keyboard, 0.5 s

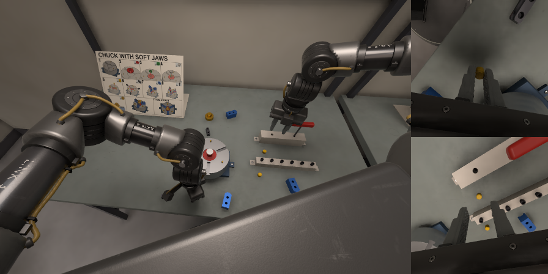R 291 538 408, 0 100 1, 93 1 -36, 36. L -46 645 192, 0 100 1, -42 0 91, 15. Base. Head -17 56. Camera 1510, 0 82 57, 100 0 0

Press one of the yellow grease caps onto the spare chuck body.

L> d1 r72 w82 x15
